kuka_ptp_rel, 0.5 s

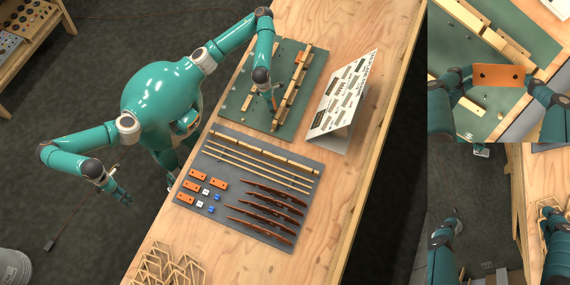R joints 101 131 -57 118 125 -111 10, 226 -455 236, 4 3 -100, 98 18 5, 126, tips 0 -75 146, 12 74 147, -12 74 147. L joints 130 96 -103 131 -80 89 20, 370 326 117, 16 20 -97, 79 -61 0, 73, tips 0 45 145, 12 -44 147, -12 -44 147. Torso joints 466. Base. Camera 930 -514 1681, -35 29 -89, 72 69 -6

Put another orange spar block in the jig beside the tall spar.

L: PTP_REL {A1 -2.87, A2 23.39, A3 0.92, A4 -2.33, A5 -4.56, A6 0.25, A7 -40.57}
L: GRIP(57.6)
